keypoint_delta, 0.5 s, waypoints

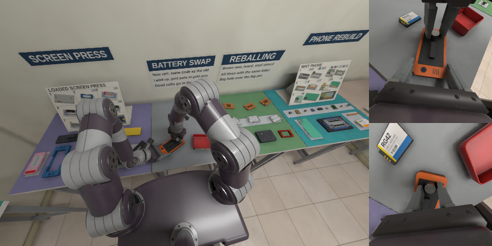R -43 693 372, -1 100 1, 89 1 -45, 35. L -125 706 306, 59 64 49, 64 1 -77, 77. Base. Camera 730, 0 81 58, 100 0 0

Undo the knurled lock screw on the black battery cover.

R500493500541501529461500470 L500500500494499508507499492 B500500500
